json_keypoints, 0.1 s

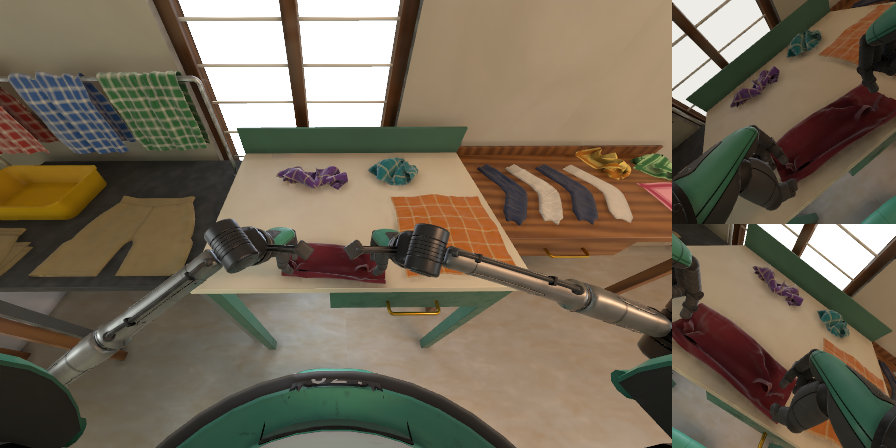R 365 -93 918, -7 9 -99, 100 5 -6, 13, tips 15 27 125, 16 66 126, 6 43 74, -10 40 66, -21 39 59. L 367 106 918, -8 -9 -99, -99 14 7, 12, tips 15 -27 124, 15 -66 125, 7 -43 75, -10 -40 66, -22 -39 60. Base. Head 0 48. Camera 96 0 1393, 64 0 -77, 0 -100 0
{"right": {"points": [373.4, -104.4, 1036.7, 348.8, -94.1, 918.6, 381.9, -92.3, 916.5], "thumb": [15.3, 26.8, 124.6], "index": [15.5, 66.4, 125.5], "middle": [6.4, 43.5, 74.3], "ring": [-10.1, 40.1, 65.7], "little": [-21.1, 39.1, 59.5]}, "left": {"points": [377.0, 117.6, 1037.4, 351.2, 108.5, 919.4, 383.3, 104.0, 917.2], "thumb": [15.2, -27.4, 124.0], "index": [14.9, -66.4, 125.3], "middle": [6.6, -43.3, 74.6], "ring": [-9.8, -40.5, 66.2], "little": [-21.5, -39.0, 59.8]}, "base": [0.0, 0.0, 0.000], "head": [0.001, 0.839]}

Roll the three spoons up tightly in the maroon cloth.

{"right": {"points": [375.1, -102.1, 1036.4, 350.5, -93.7, 918.0, 383.6, -89.4, 916.2], "thumb": [15.2, 26.9, 124.6], "index": [15.5, 67.4, 125.6], "middle": [6.3, 43.5, 74.5], "ring": [-10.2, 40.1, 65.6], "little": [-20.7, 39.2, 59.5]}, "left": {"points": [377.2, 117.2, 1037.4, 351.3, 108.4, 919.4, 383.5, 103.8, 917.2], "thumb": [15.2, -27.9, 124.1], "index": [15.4, -66.0, 125.4], "middle": [6.1, -43.3, 74.4], "ring": [-9.8, -40.5, 65.7], "little": [-21.4, -39.1, 59.9]}, "base": [-0.2, 0.0, 0.000]}
